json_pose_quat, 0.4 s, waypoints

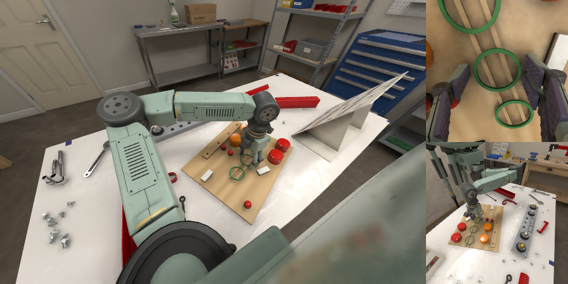R 456 -328 28, 0 0 -100, -100 -5 0, 68. Base. Head -29 48. Camera 225 -38 505, 59 -32 -74, -48 -88 0
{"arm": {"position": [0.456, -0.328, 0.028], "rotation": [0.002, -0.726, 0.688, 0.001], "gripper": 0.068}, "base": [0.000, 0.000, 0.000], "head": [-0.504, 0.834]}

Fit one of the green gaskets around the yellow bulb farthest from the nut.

{"arm": {"rotation": [0.001, -0.725, 0.688, 0.001], "gripper": 0.056}, "head": [-0.502, 0.833]}
